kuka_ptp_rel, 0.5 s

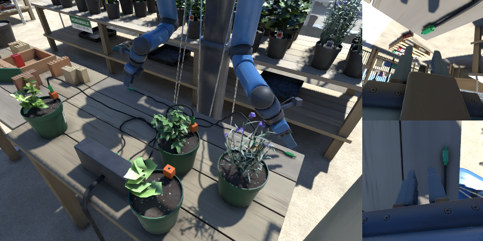R joints -13 -26 123 -26 -96 -88, 289 -267 90, 10 -43 -90, -99 -15 -4, 22. L joints 35 -12 106 -38 -86 -92, 254 505 82, -25 57 -78, -85 -51 -10, 36. Torso joints 819. Base. Camera 946 491 669, -63 -42 -65, -56 83 0

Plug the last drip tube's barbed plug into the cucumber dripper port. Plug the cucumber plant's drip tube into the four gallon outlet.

R: PTP_REL {A1 4.16, A2 -3.44, A3 -6.17, A4 -2.84, A5 5.02, A6 5.79}
L: PTP_REL {A1 -1.44, A2 0.38, A3 -9.08, A4 -7.04, A5 5.89, A6 -0.35}
